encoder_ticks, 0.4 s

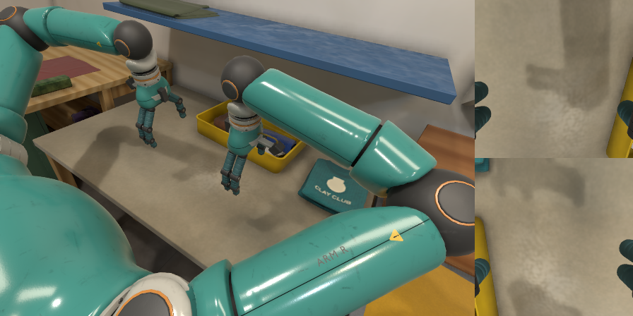R joints 140 72 -72 123 106 -95 -96, 443 -132 973, 26 0 -96, -96 1 -26, 110, tips 0 -64 146, 12 63 147, -12 63 147. L joints 148 74 -82 122 -72 89 81, 444 130 975, 25 -1 -97, 97 0 25, 110, tips 0 64 146, 12 -63 146, -12 -63 147. Torso joints 314. Base. Camera 55 -318 1342, 68 38 -62, 55 -83 10
3641,2872,1232,3450,3250,967,952,110,0,-64,146,12,63,147,-12,63,147,3734,2887,1115,3442,1234,3063,2968,110,0,64,146,12,-63,146,-12,-63,147,314,0,0,2048

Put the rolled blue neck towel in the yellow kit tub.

done
